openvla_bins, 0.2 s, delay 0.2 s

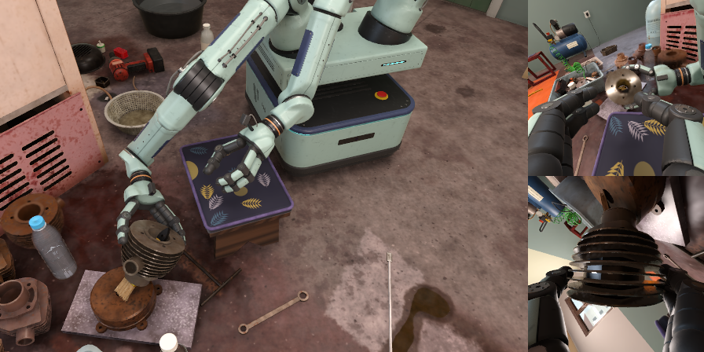R -296 168 1078, 31 80 -51, 68 20 71, 144, tips 0 -84 177, 15 81 178, -15 83 178. L -117 -2 1046, -73 67 -15, -55 -44 71, 59, tips 0 42 176, 15 -40 178, -15 -40 178. Camera 1090, 4 -69 -73

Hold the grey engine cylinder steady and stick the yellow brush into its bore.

128 128 128 128 128 128 216 128 128 128 128 128 128 128 128 128 129 127 128 128 128 128 100 128 128 128 128 128 128 128 128 128
